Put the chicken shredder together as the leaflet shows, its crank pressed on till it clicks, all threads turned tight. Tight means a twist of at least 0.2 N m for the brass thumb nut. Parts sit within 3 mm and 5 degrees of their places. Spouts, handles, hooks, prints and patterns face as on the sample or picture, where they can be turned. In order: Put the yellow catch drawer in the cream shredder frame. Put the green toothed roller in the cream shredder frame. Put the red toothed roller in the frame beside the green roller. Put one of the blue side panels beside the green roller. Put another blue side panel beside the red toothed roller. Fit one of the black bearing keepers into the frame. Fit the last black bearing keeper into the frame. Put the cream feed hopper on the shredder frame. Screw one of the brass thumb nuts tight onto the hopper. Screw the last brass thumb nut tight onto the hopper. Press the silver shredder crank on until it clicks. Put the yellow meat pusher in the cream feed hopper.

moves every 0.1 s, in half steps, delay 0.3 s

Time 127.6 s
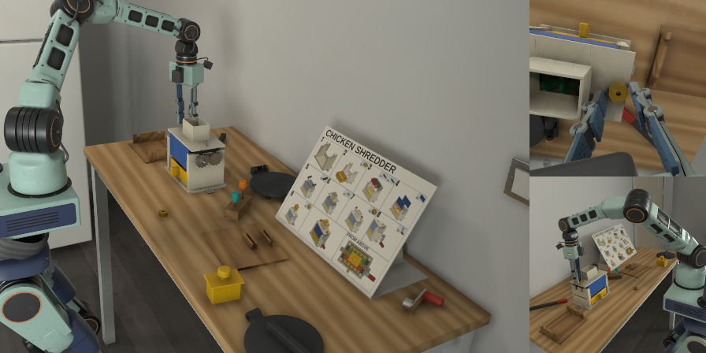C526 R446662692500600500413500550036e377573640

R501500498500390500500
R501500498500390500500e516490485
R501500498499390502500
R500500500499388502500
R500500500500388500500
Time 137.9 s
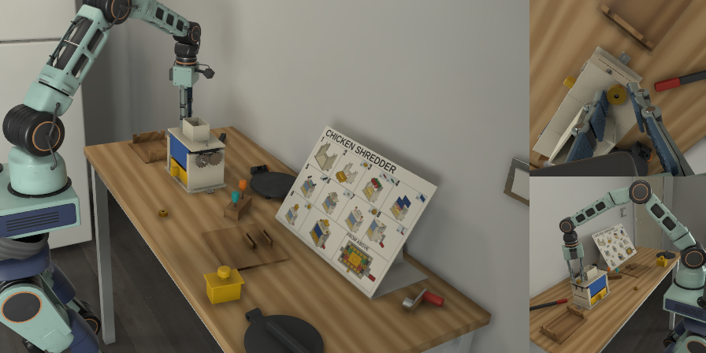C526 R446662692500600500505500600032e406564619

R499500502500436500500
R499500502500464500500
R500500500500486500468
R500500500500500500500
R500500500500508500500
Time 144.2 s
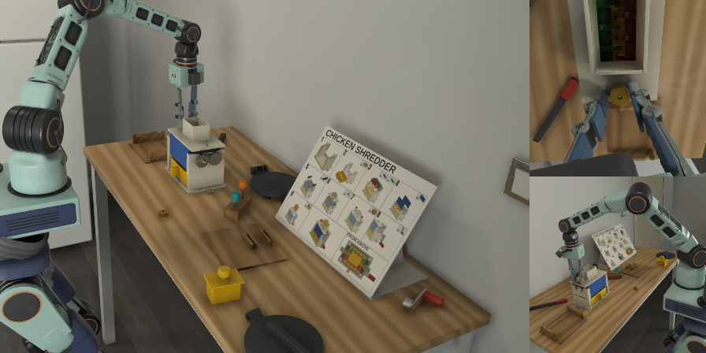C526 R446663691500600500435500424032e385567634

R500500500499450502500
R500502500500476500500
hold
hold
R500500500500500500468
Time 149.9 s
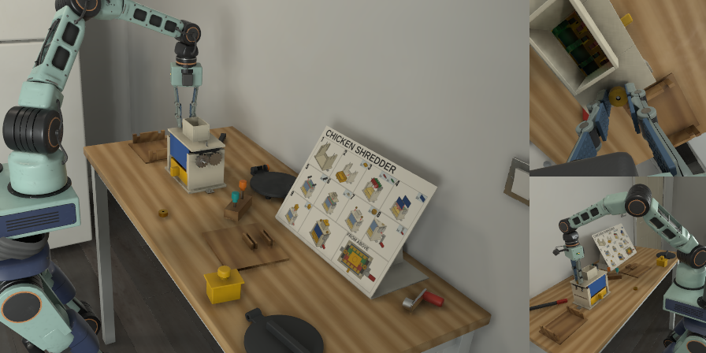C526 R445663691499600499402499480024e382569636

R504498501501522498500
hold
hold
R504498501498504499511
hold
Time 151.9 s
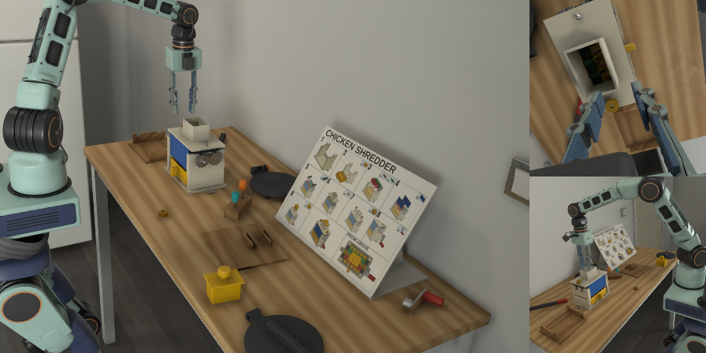C526 R445647676500600500415500447042e381557622

R495500426499418502500
R494500428499418502500
R495500426499418502500
R495502426500418500500
R494516425500418500500
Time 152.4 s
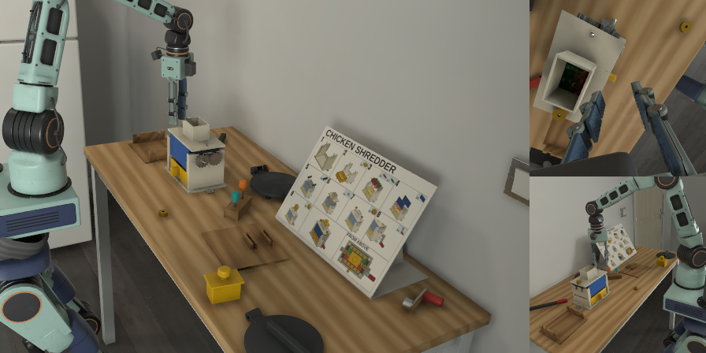C526 R444647656500600500476500403042e381548604

R494534425497418500500
R495550426497418500500
R495558426499416502500
R495562426499418502500
R495564426500418500500
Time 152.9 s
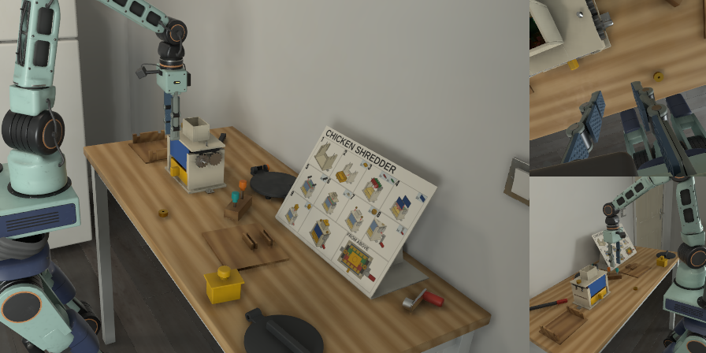C526 R442652636501600500551500414042e380544588

R495562426498418499500
R494564428498420499500
R497568445497438500500e521506528
R497570460497456500500e530512543
R500556480498476499500
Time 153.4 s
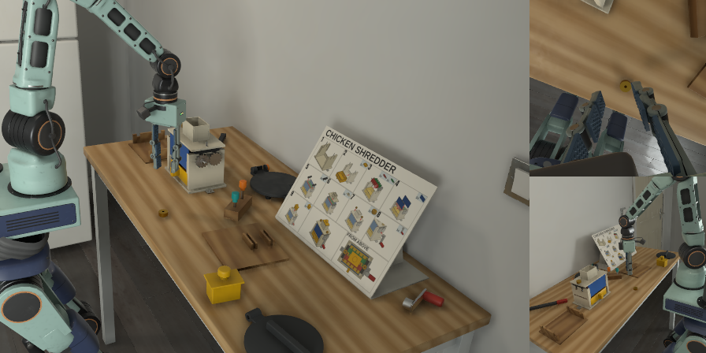C526 R441670616501600500596500473042e381544584

R500538490
R501518498
R499506502500500500500
hold
hold
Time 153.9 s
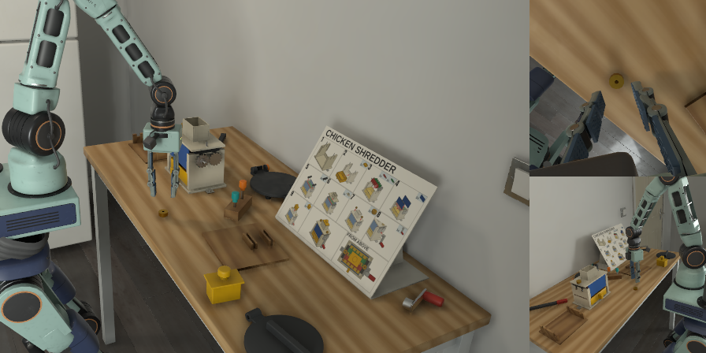C526 R441684609500600500600500501042e388546592

R500508500
R500518500
R498532499
R498544499
R498546499
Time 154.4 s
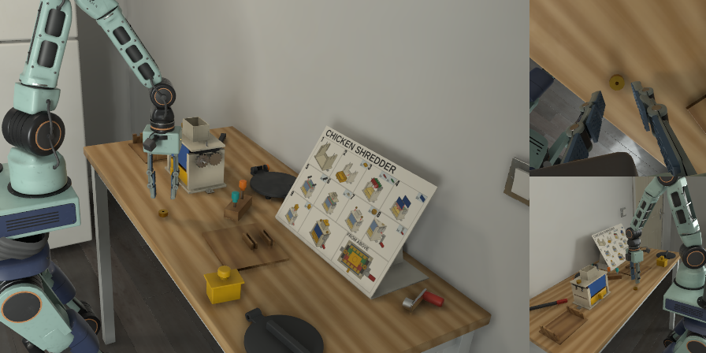C526 R441686609501600500600499501042e389546593

R500538500
R500528500
R500520500
hold
hold
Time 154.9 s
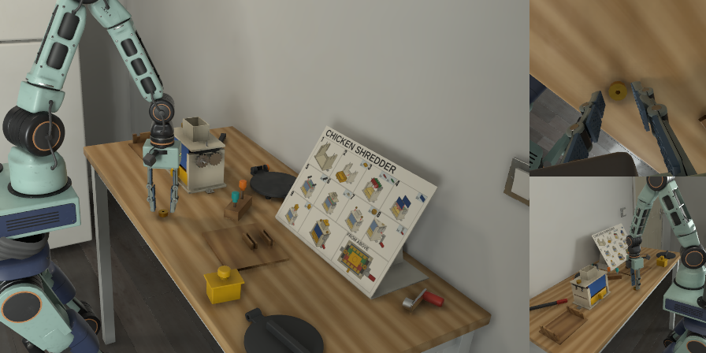C526 R441696609500600500600500501042e396550600

hold
R500500500500500500460
R500500500500500500460
R500500500500500500460
R500500500500500500466
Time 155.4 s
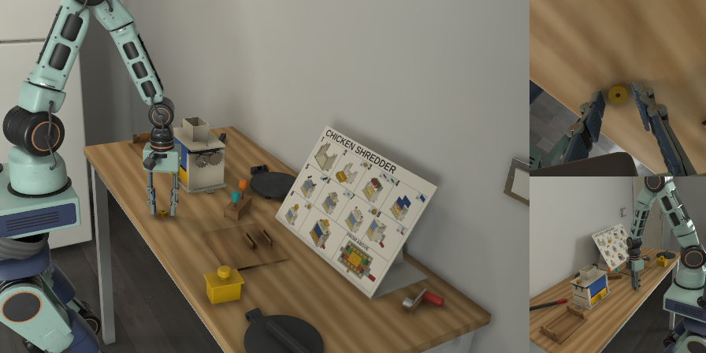C526 R441698609500600500600500501042e399552601

hold
hold
hold
hold
R500486500
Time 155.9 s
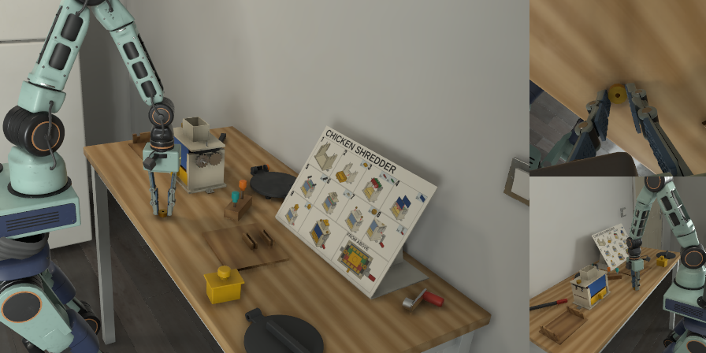C526 R441698609500600500600500501026e399552601

R499468502
R499440502
R502416504500498500500
R508398513500486503500
R515390526500472503500
R523394542499454502500
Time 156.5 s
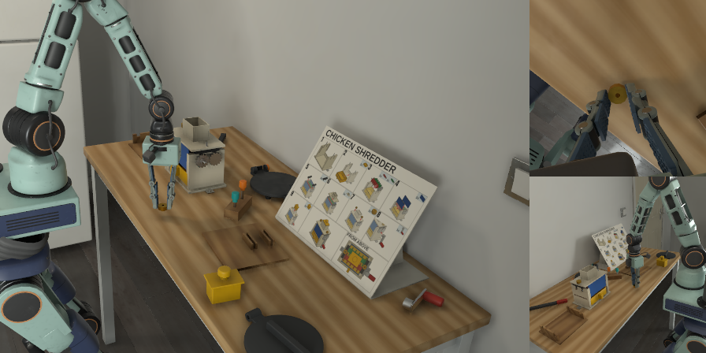C526 R441691609501600500600499501026e393548597

R531400556500438500500
R536404565500428500500
R537412568500426500500
R537430568500424500500
R537450568502424501500
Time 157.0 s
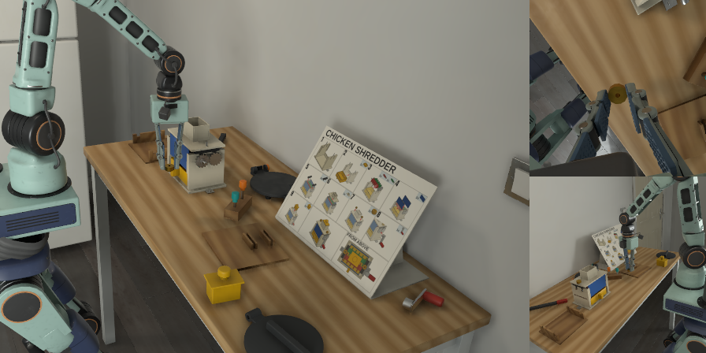C526 R445663617500600500594500533026e381543583

R537474571502422501500e528514556
R540492573500420500500
R539500575500418500500
R540502573501418498500
R538506566503426500500
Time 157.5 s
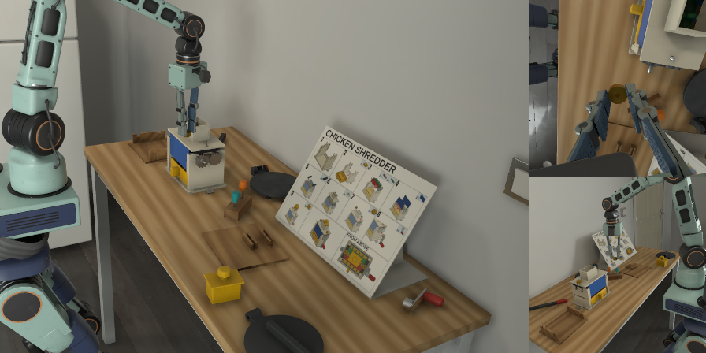C526 R455646635499600500551500586026e385545592

R531512556503436500500
R521532538503454500500
R512552521501476498500
R505550506501490498500
R499538502
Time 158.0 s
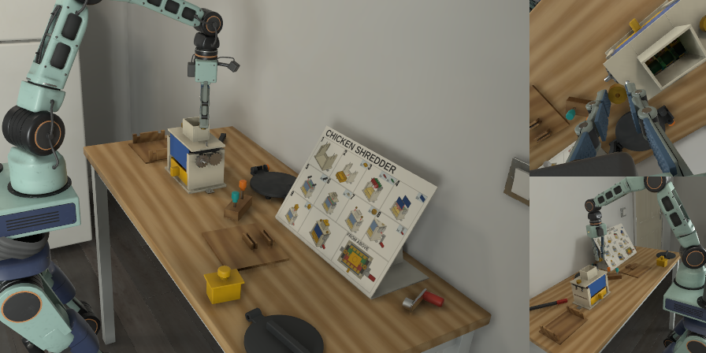C526 R464647653499600499482500598026e396552606

R498518499500500500500
hold
hold
hold
R500500500
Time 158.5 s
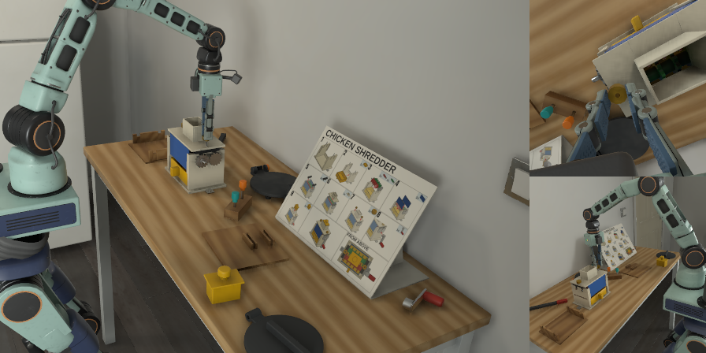C526 R466658656499600500471500596026e400555609

R500504500
R498508499501500498500
R498508499
R500508500
R500512500
R500516500
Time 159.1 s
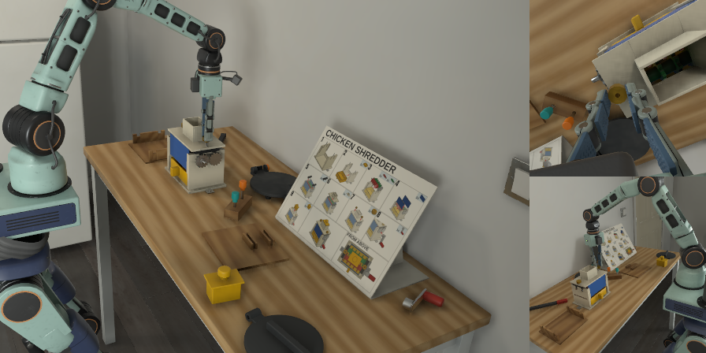C526 R466659656500600500471500596026e400555609

R502500501
hold
hold
hold
hold
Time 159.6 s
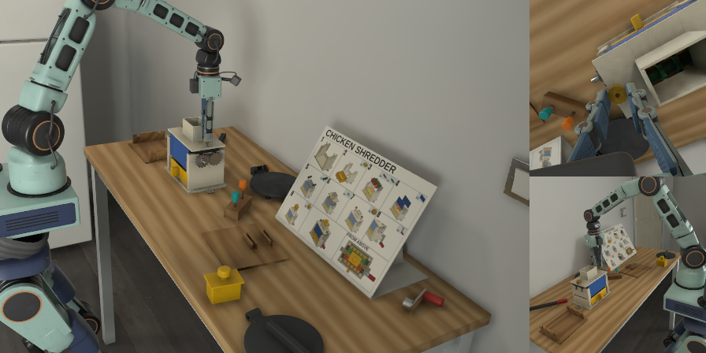C526 R466659656500600501471500596026e400555609

R500494500
R500490500
R500492500
hold
hold
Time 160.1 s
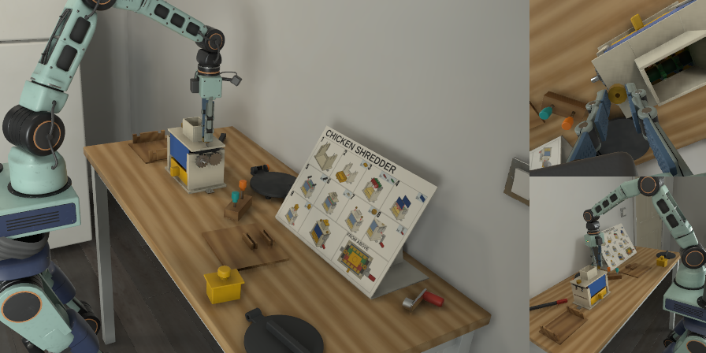C526 R466658656500600500471500596026e400555609

hold
R499502502
R499506502
R499510502
R500510500
R500510500
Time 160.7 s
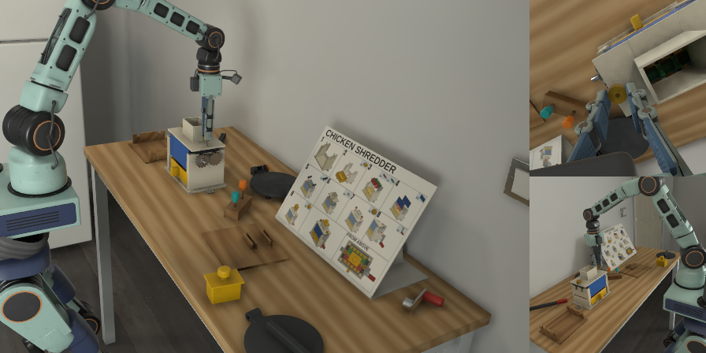C526 R466658656500600500471500596026e400555609

R500510500
R500510500
R500508500
R500508500
R500510500
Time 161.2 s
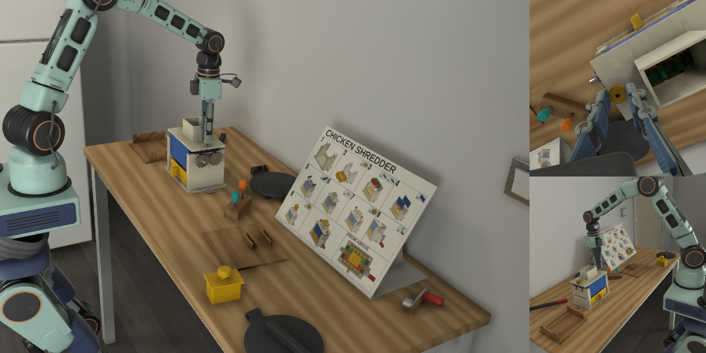C526 R466661657500600500471500596026e401556610

hold
R502500501
hold
hold
hold
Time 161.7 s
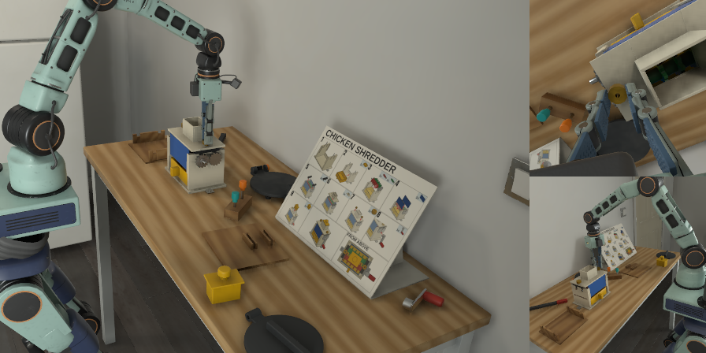C526 R466661656500600500471500596026e401556610

hold
R502500501500522500500
R502500501500548500500
R502500501501576498500
R502500501501596498500
R502500501500604500500
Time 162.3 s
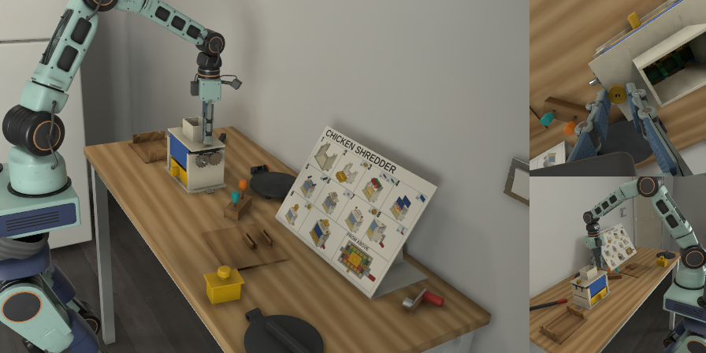C526 R466661656500600500482500598026e401556610

R502500501500606500500e483506522
R502500501501606498500
R502500501500608497500
R503500502500608500500
R503500502501608498500e484508525
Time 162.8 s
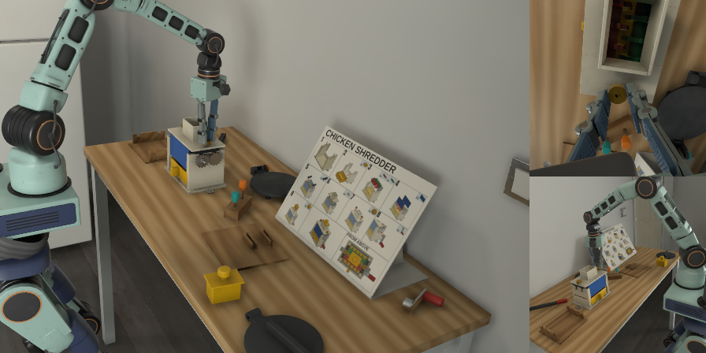C526 R466661656500600500566500575026e398557614

R503500502501608498500
R503500502501606498500
R503498502501608498500
R505498504501608498500e480514530
R506498502500606497500
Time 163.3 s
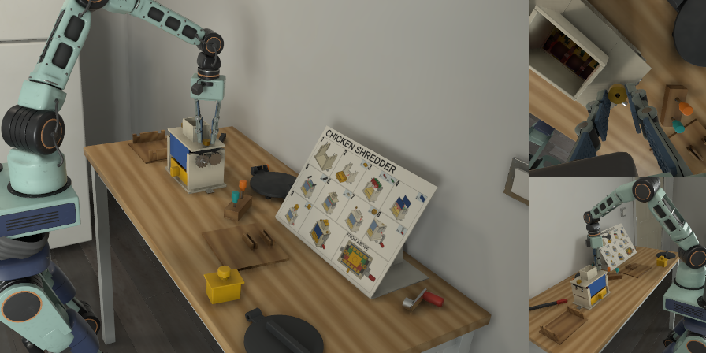C526 R466661656500600500599501485026e394558619

R506498502500606497500
R506498502501608498500
R506498502501608498500e480518530
R506498502500608497500
R507498500500606497500
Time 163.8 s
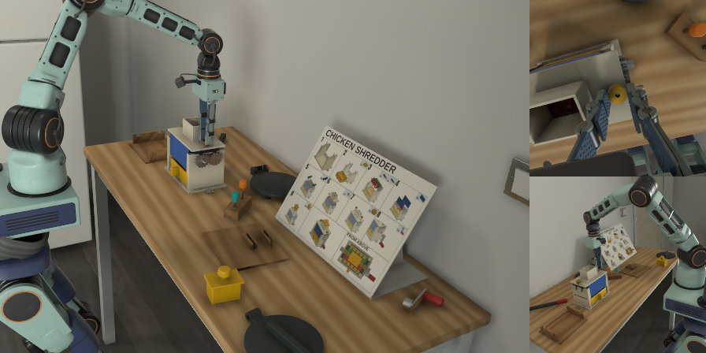C526 R465662656499600500542501409026e389562626

R507496500501608496500e480524530
R507496500500608497500
R507496500500608497500
R507496500502608497500e483528532
R507496500501608496500
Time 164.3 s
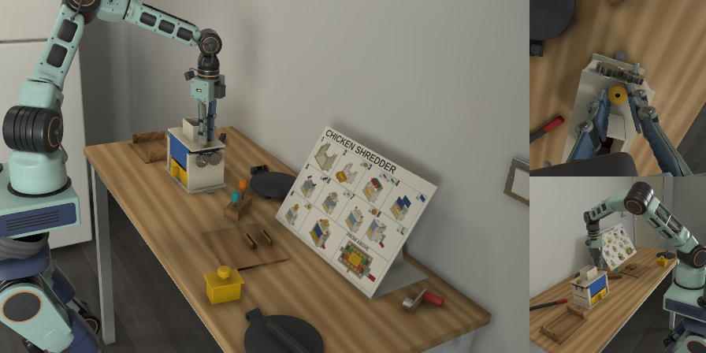C526 R465662657499600500447500415026e385567634

R507496500500608497500
R506496499500608497500
R506494499502608497500e485534529
R506494499501608498500
R506494499500608497500
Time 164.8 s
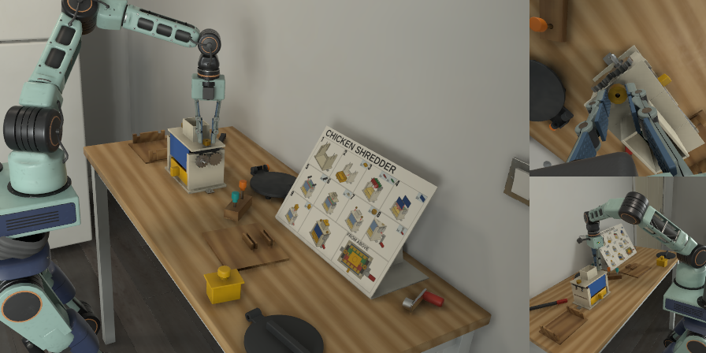C526 R465662657499600500400499499026e381575642

R504494501500608497500
R504494501500606497500e493536522
R504494501501586498500
R504494501501562498500
R504494501500534497500
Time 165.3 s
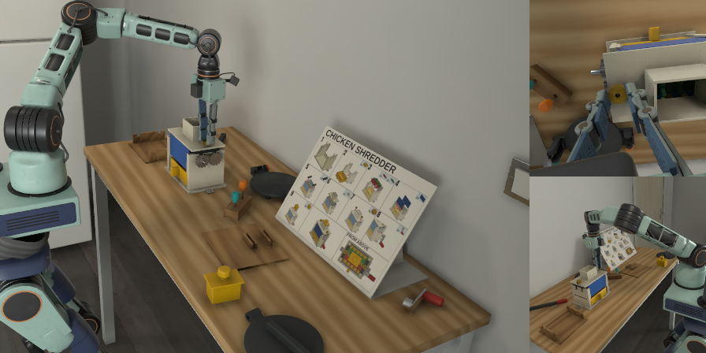C526 R466662656499600500445499583026e379583649

hold
hold
R500500500500500500500
hold
hold
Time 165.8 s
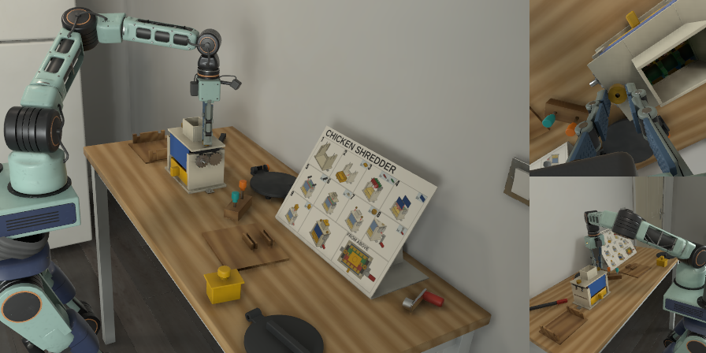C526 R466662656499600500480500598026e378588651

hold
R502496501500498500510
R504494501501492498506
R504494501501474498500
R500500500498452499500
R500502500498424499500
R500500500498400499500e503472482
R500498500500392500500
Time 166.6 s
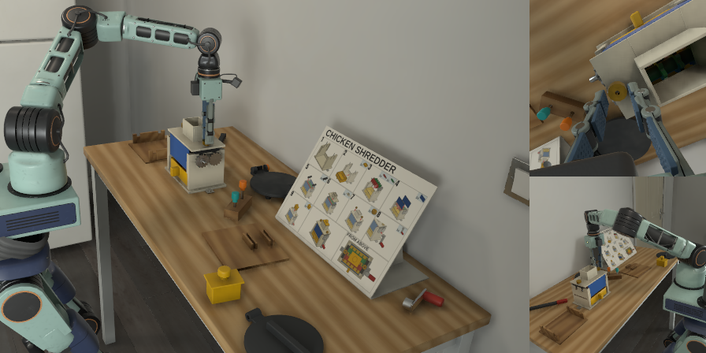C526 R466661656500600500467500594032e378587651

R499500502499388502500
R500500500497388500500e509468474
R501500498498388499500
R500502497500388500500
R500500497500390500500e513468470
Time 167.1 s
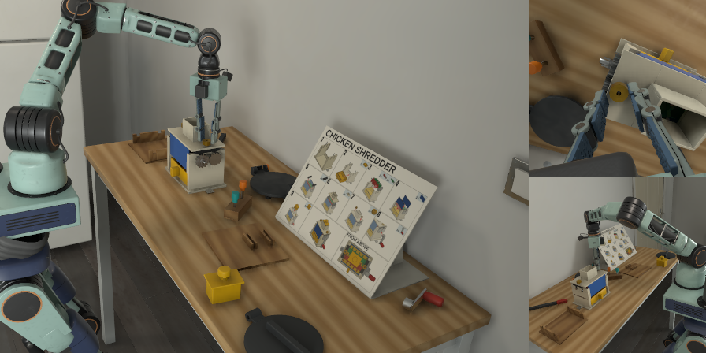C526 R466662657500600500404500529032e380579645

R500500500498390499500
R499500502497390500500
R500500500499388502500e517476470
R503500500499388502500
R500500500500390500500
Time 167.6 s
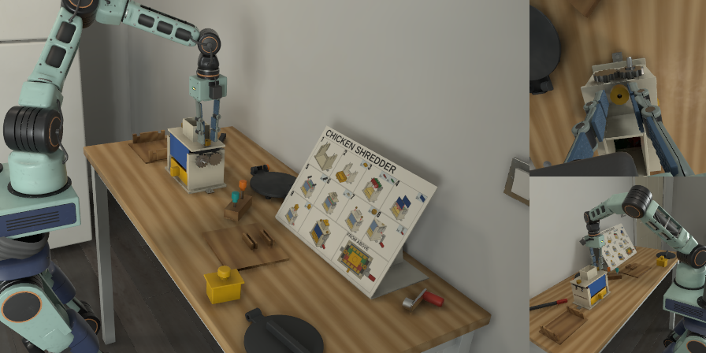C526 R466662657501600500427501432032e383570637

R500500500500390500500
R498500499500390500500e515482474
R500502500500390500500
R499502502497388500500
R500500500497388500500
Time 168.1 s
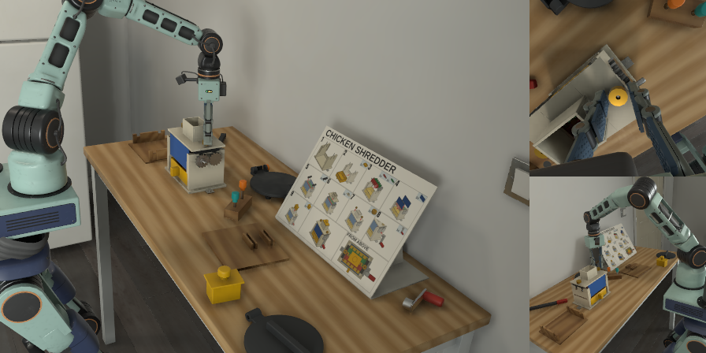C526 R466661656500600501522501402032e388563628

R500500500500390500500e515488476
R498500499500390500500
R497500500500390500500
R500500500500388500500
R502500501499388502500e516494482
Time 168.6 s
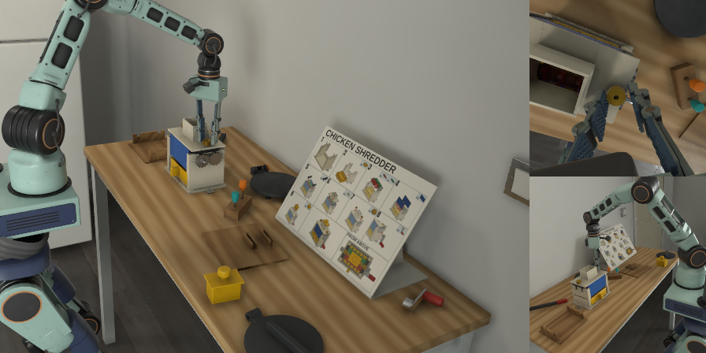C526 R466662657500600500595500470032e392559621

R500500500499388502500
R499502502500388500500
R498500499500390500500
R500500500500390500500e512496484
R502500501500394500500
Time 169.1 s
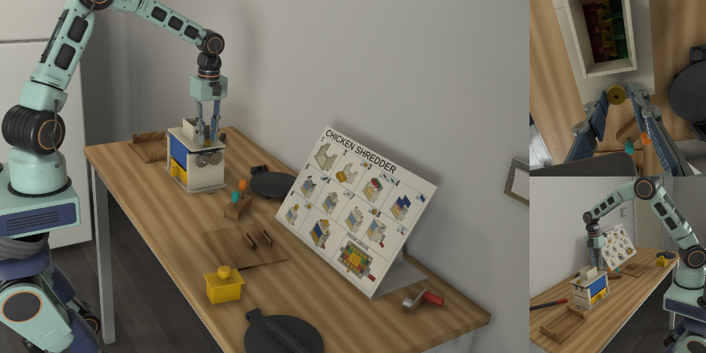C526 R466662657500600500574500567032e397557615

R500500500500412500500
R501500498500434500500
R500500500500464500500
R500500500500486500468
hold
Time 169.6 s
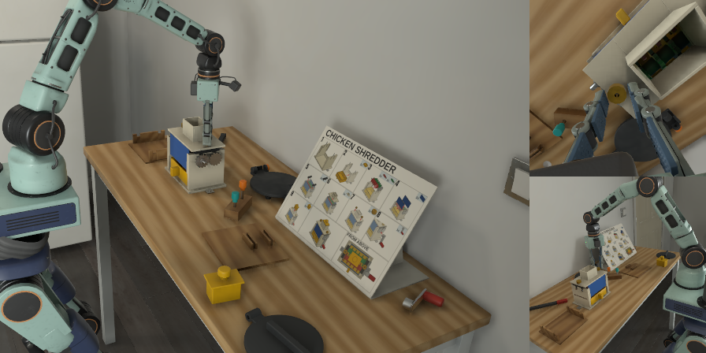C526 R466661657500600500491500600032e401556610

R500500500500508500500
R500500500500528500500
R500500500500550500500
R500500500500576500500e485504516
R500500500500600500500
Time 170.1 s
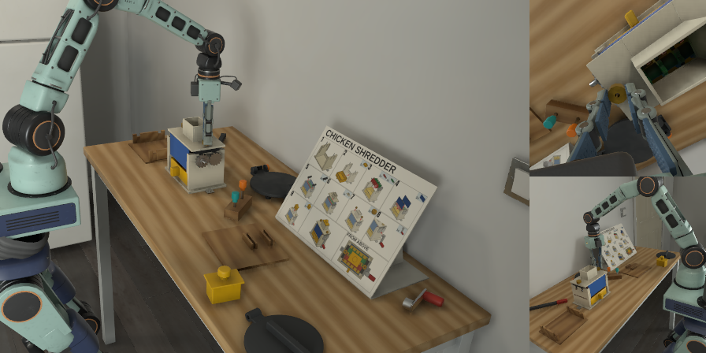C526 R466662656500600500485500599024e401556610

R500500503500610500500
R500500503501612498500
R500500503501610498500
R502500504501610498500e482506524
R502498504501612498500
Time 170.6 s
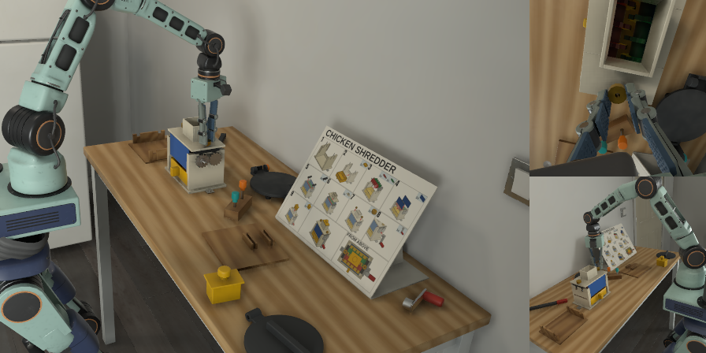C526 R466662656500600500563500578024e398557613

R502498504501614498500
R504498505501612498500e481510526
R505498504501610498500
R505498504501610498500
R505498504501612498500
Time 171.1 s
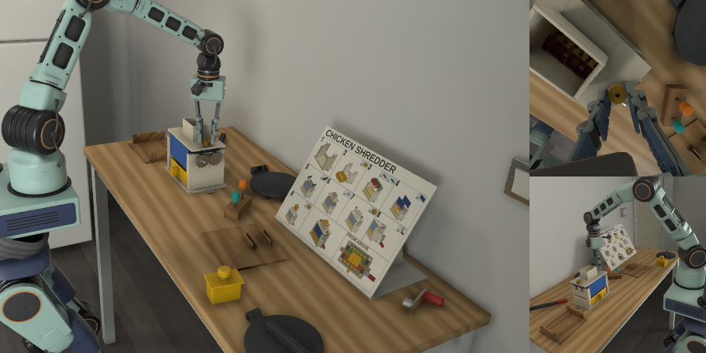C526 R466662656500600500599500485024e394558619

R508498503500612497500e480516530
R508498503500612497500e477520533
R508496503501612496500e479520532
R509496502501614496500e479520532
R509496502501612496500e480522533
